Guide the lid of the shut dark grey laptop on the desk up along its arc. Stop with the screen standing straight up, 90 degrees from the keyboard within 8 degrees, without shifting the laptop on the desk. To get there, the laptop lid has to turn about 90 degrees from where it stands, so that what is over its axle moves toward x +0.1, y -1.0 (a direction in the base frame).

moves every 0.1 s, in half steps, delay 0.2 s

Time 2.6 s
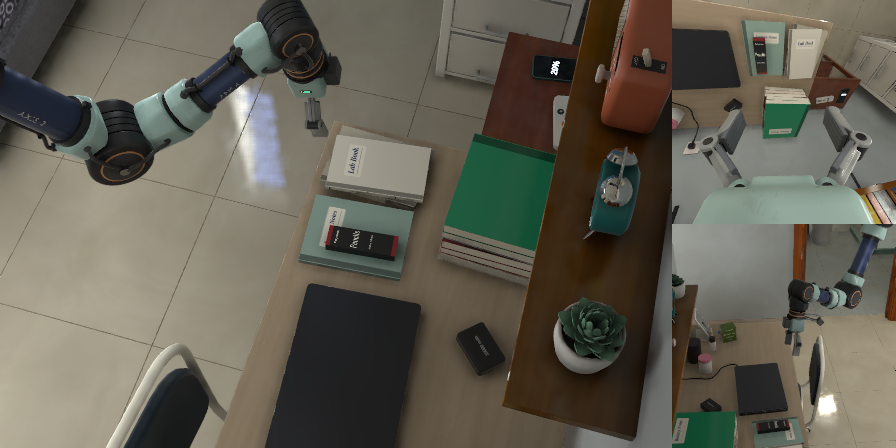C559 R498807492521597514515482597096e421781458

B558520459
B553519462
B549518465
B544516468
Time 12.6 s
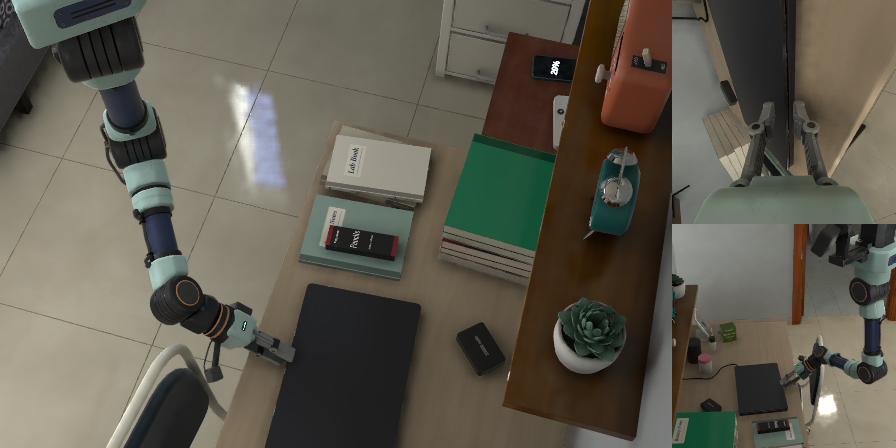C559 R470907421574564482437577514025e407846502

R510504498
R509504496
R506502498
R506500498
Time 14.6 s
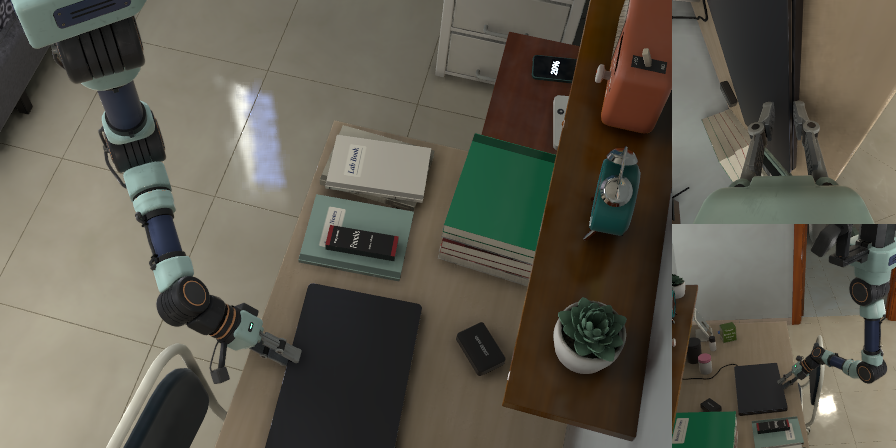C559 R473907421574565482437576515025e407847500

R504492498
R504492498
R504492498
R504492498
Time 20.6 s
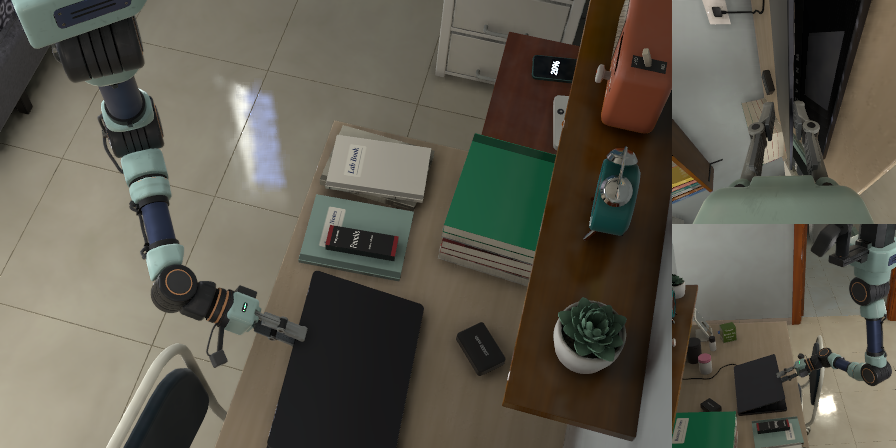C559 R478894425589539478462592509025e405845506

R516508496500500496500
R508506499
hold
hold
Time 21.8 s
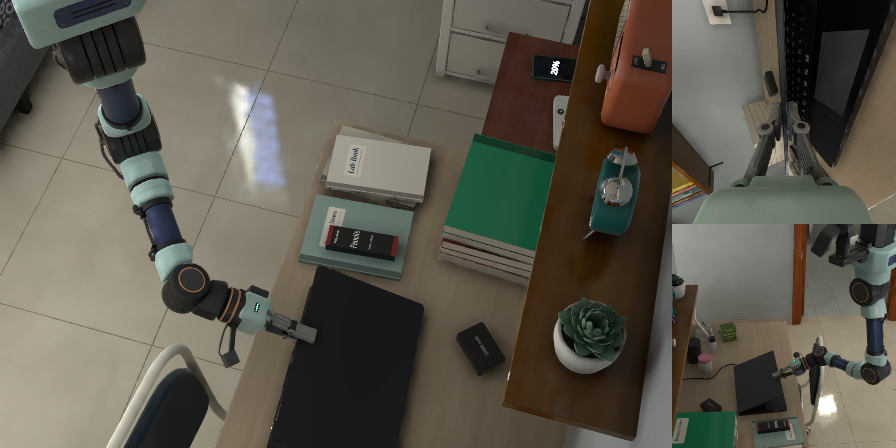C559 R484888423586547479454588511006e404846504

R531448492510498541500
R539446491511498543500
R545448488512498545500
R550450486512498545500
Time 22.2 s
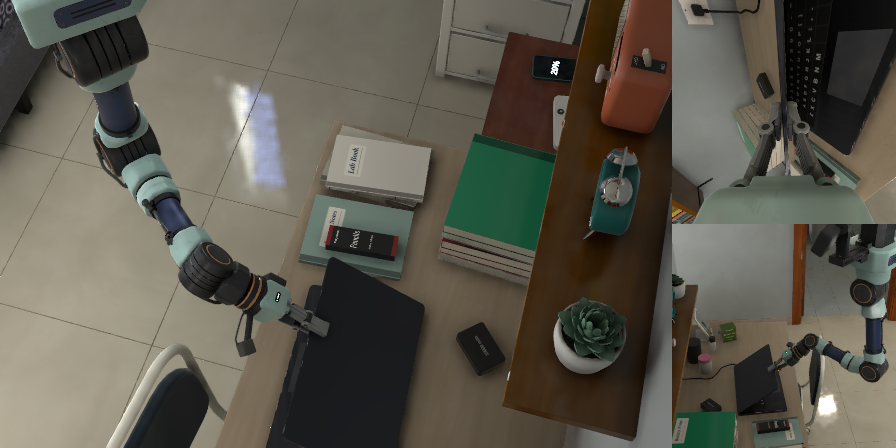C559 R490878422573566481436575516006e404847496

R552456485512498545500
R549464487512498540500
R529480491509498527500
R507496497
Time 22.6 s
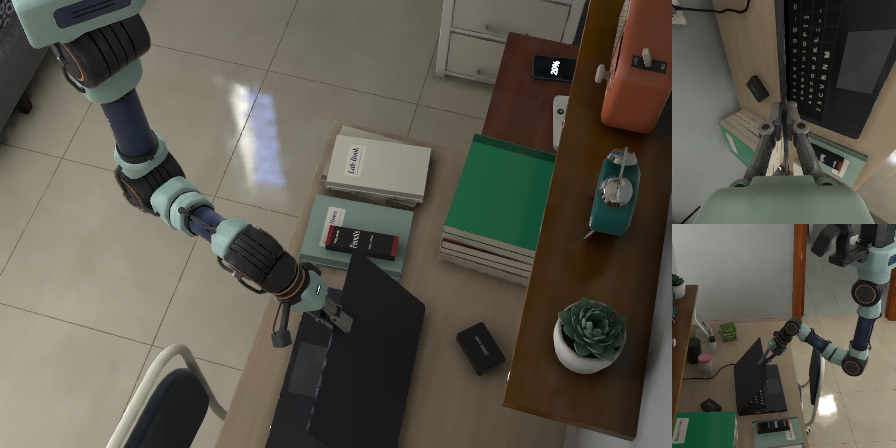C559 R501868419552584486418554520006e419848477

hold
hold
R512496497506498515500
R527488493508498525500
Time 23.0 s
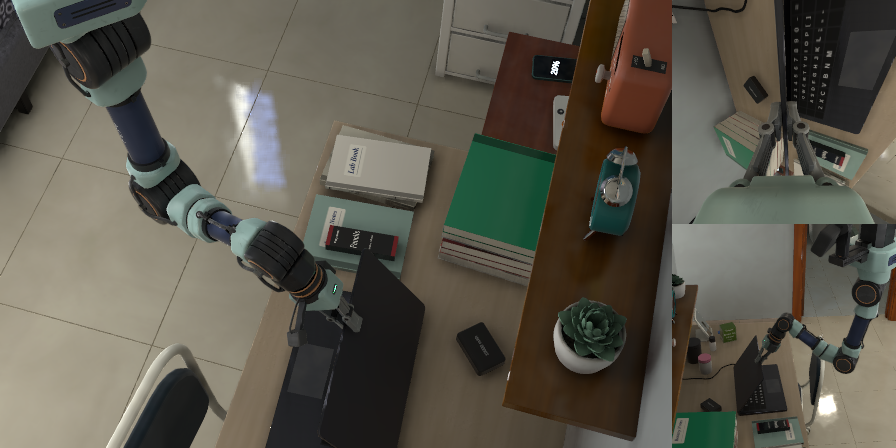C559 R502867419550586487417551520006e422847475

R547480488510498535500
R554480485512498540500
R559484485512500540500
R559490485511500539500
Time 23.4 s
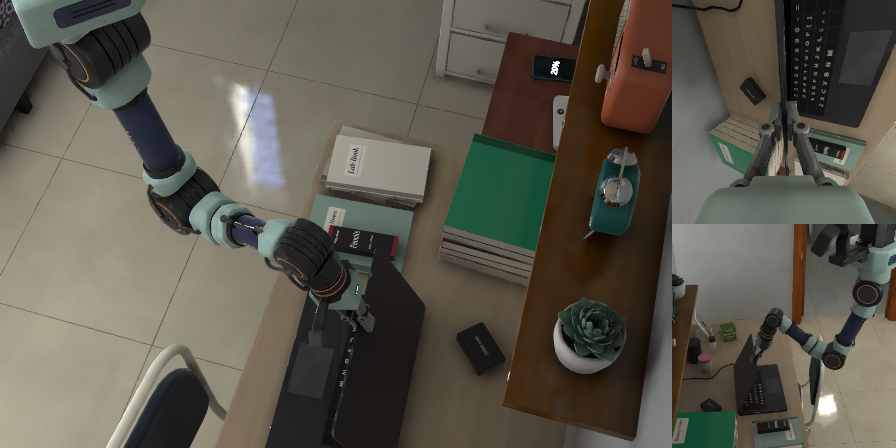C559 R511862417533594491409534522006e438842464

R555496486512500534500
R550502486509500529500
R545506488508500525500
R539508489508500519500
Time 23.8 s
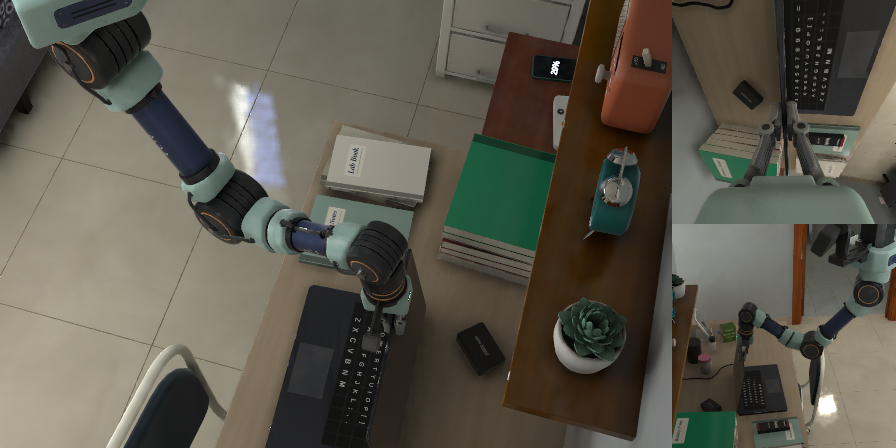C559 R523859414510599496403510523006e458829455

R531510492505500513500
R521512494503500507500
hold
R502512499502500499500
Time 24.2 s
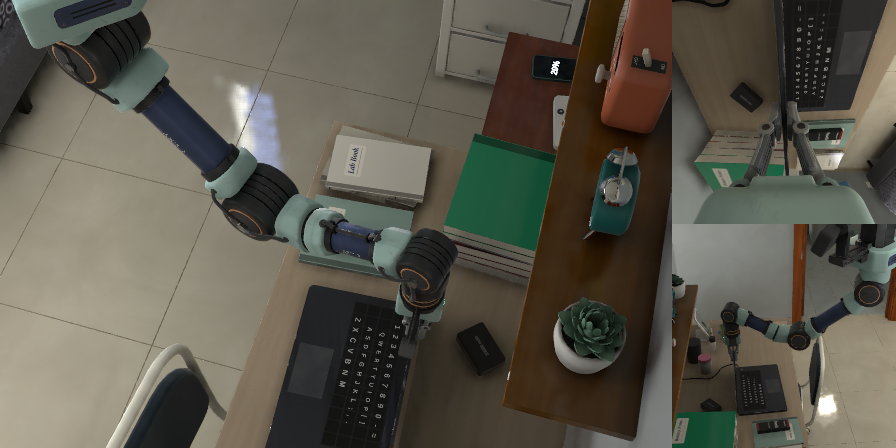C559 R531859412498600500403498524006e468819451

hold
hold
R500508500502500499540
R500506500502500499540
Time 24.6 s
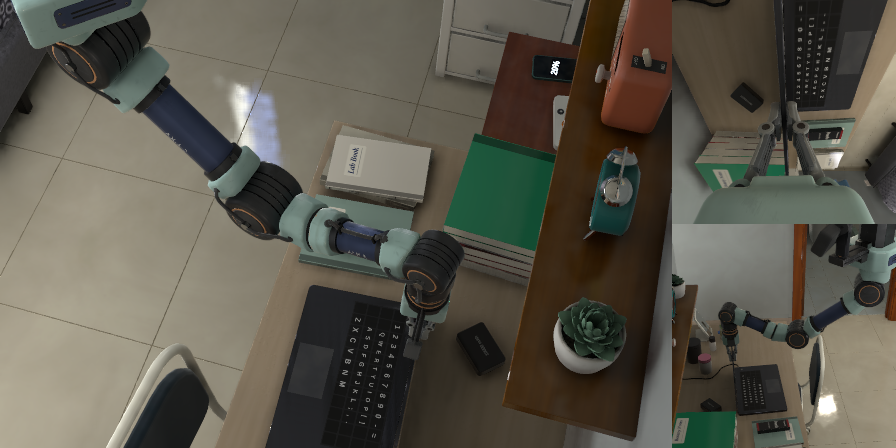C559 R531859412498600500403498524006e469819451

R500504500502500499540
R499496498501500497540
R500486500498500490540
R502476499494500481540
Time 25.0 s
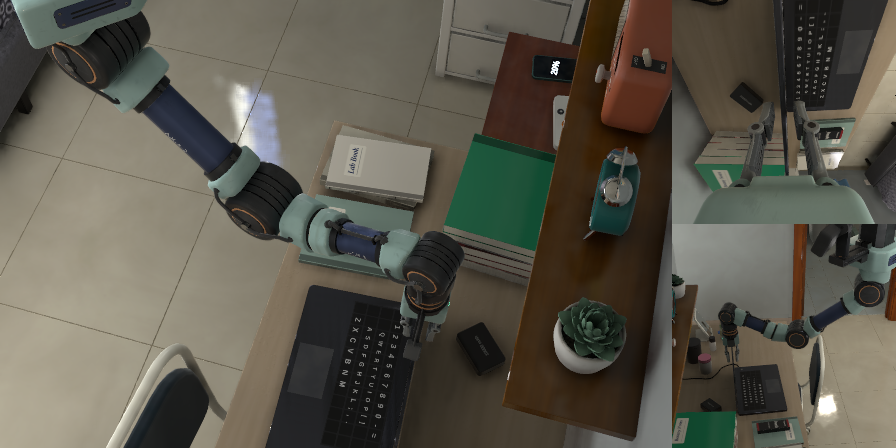C559 R531859412498600500403498524039e468819450

R502462499494500474540
R502452499493500473529
R490452502493500473500
R474456506492500471500
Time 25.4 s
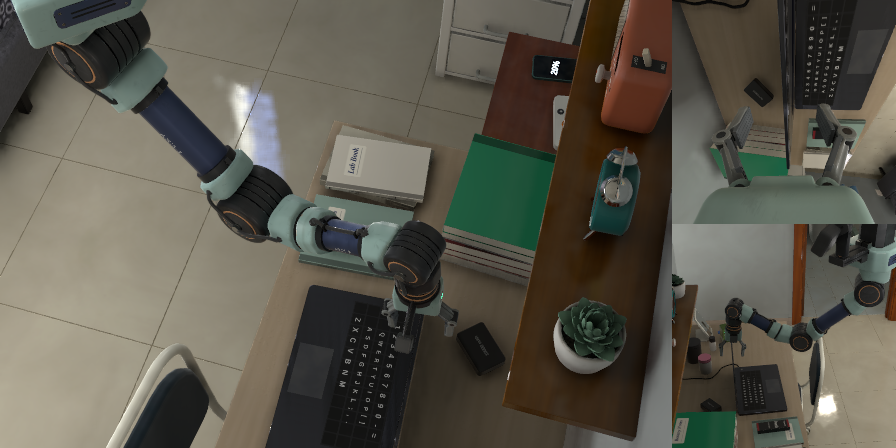C559 R531851412515599496404516523094e463824452

R453468511493500466500
R435480516492498464500
R422496521492498464500
R422506521492500464500
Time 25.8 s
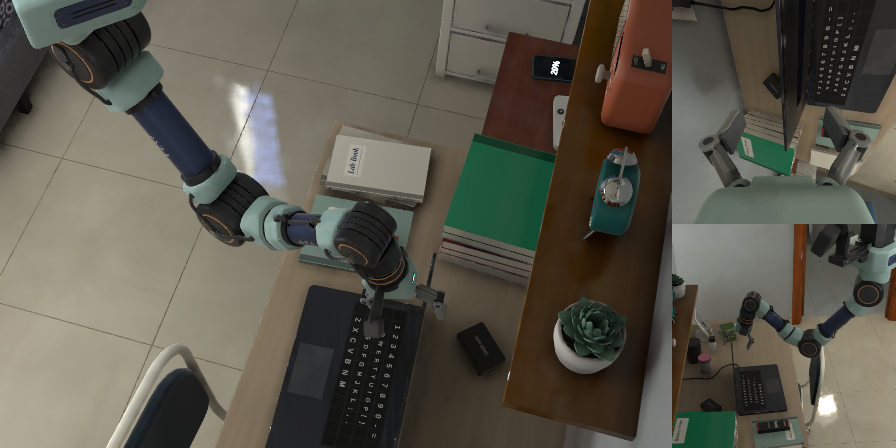C559 R520843414541590490412543521096e450835456

R432512519492500469500
R449512512494500474500
R473508507497500486500
hold
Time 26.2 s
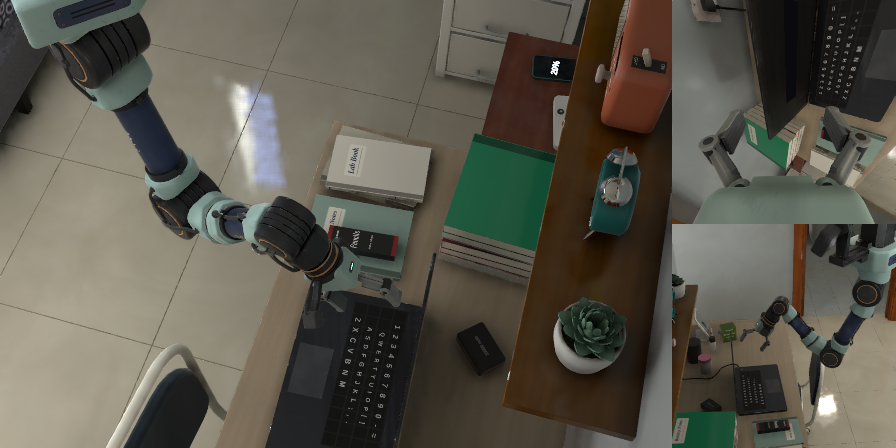C559 R507845418559579485423561519096e430845467

hold
hold
hold
hold
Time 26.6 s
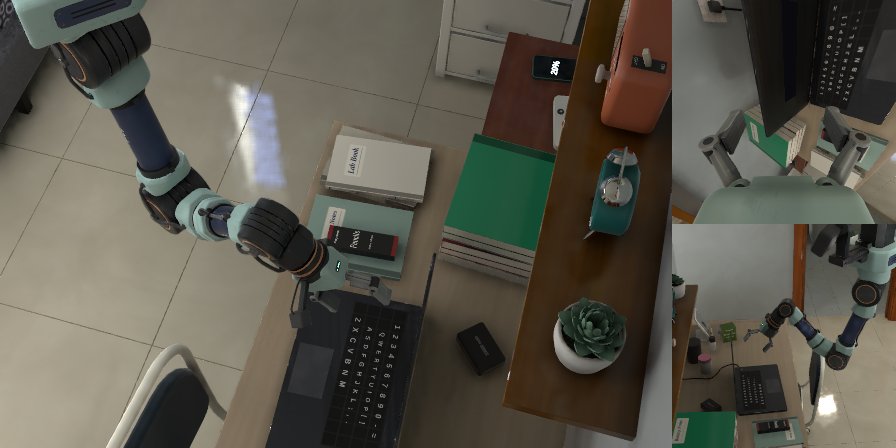C559 R507845418560579485423562518096e428845469

hold
hold
hold
hold
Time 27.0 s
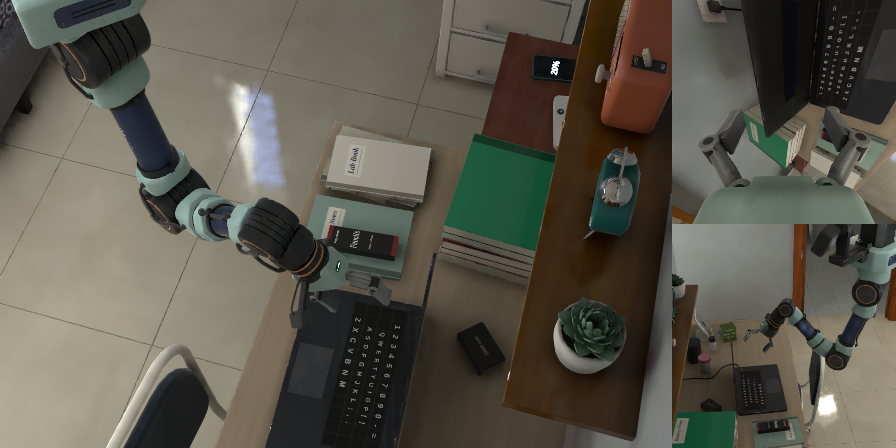C559 R507845418560579485423561518096e428845469

hold
hold
hold
hold
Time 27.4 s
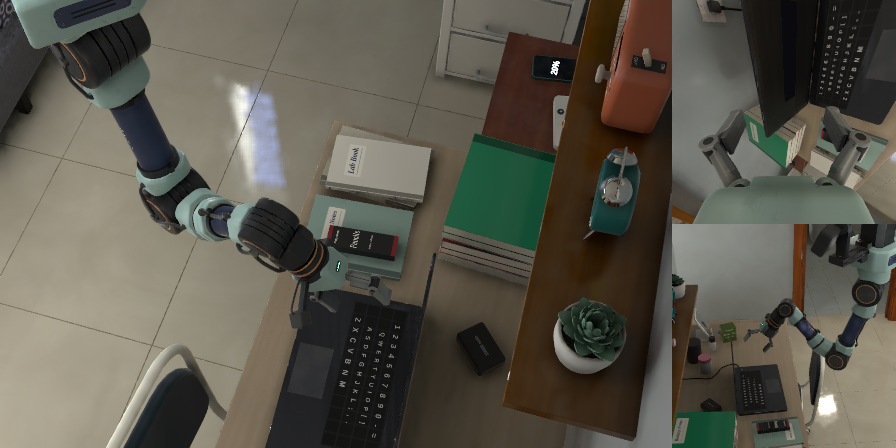C559 R507845418560579485423561518096e428845469

hold
hold
hold
hold
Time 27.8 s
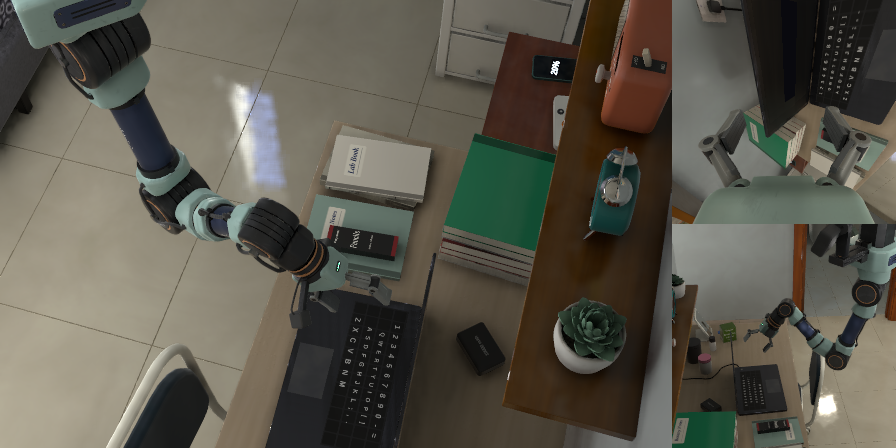C559 R507845418560579485423561518096e428845469

done
